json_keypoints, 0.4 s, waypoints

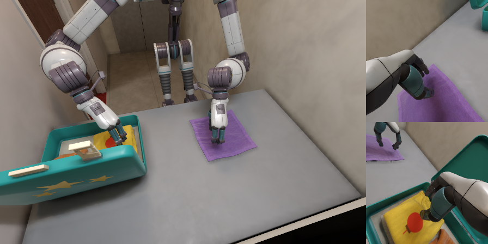R 591 -433 147, 0 0 -100, 88 48 0, 50, tips 21 23 153, 30 93 154, 6 93 154. L 656 -24 73, 0 1 -100, -98 20 0, 51, tips 22 -22 153, 30 -93 155, 6 -93 155. Base. Camera 1044 -305 690, -61 21 -76, 31 95 2
{"right": {"points": [591.1, -432.5, 266.5, 560.6, -450.0, 146.6, 622.1, -416.0, 146.5], "thumb": [21.4, 22.5, 153.2], "index": [30.1, 93.1, 154.3], "middle": [5.9, 93.4, 154.4]}, "left": {"points": [655.7, -25.0, 193.1, 621.4, -17.0, 73.0, 690.8, -31.1, 73.1], "thumb": [21.5, -22.2, 153.4], "index": [29.8, -93.5, 154.8], "middle": [6.5, -93.3, 154.6]}, "base": [0.0, 0.0, 0.000]}

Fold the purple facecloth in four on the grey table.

{"right": {"points": [563.2, -275.6, 258.2, 539.5, -301.4, 138.2, 586.3, -248.8, 138.3], "thumb": [21.5, 22.2, 153.5], "middle": [5.8, 93.9, 153.9]}, "left": {"points": [684.5, 1.3, 194.8, 655.6, 22.5, 75.0, 712.9, -19.1, 74.7], "thumb": [21.5, -22.5, 153.4], "index": [29.7, -93.0, 154.8], "middle": [6.6, -93.5, 154.6]}}
